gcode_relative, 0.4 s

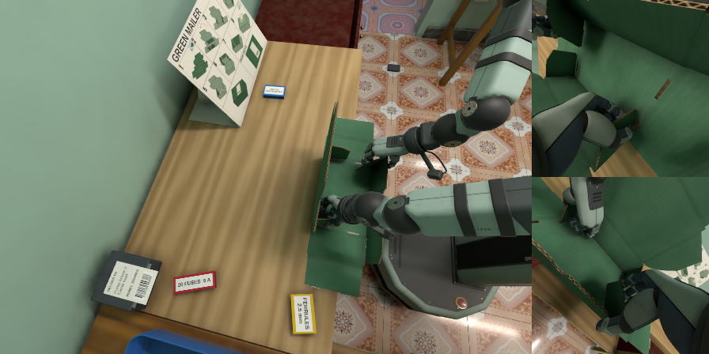R 488 -77 861, 1 0 -100, 100 -4 1, 44, tips 13 3 105, 17 69 105, 4 50 106, -10 50 102. L 593 108 820, 35 45 -82, -13 89 44, 13, tips 14 -29 102, 17 -42 100, 2 -68 103, -11 -76 102. Base. Camera 671 290 1510, 16 -37 -92, -97 -23 -7

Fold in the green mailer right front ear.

T1 G91 G1 X-2.7 Y1.5 Z-0.1 A0.3 B0.3 C1.5 S0.0
T1 M100 (thumb) 3.2 44.3 -10.6
T1 M100 (index) -0.1 -24.5 -5.0
T1 M100 (middle) -0.1 -10.0 -6.2
T1 M100 (ring) 0.0 6.2 0.1
T2 G91 G1 X0.0 Y0.0 Z0.0 A0.0 B0.0 C0.0 S0.6
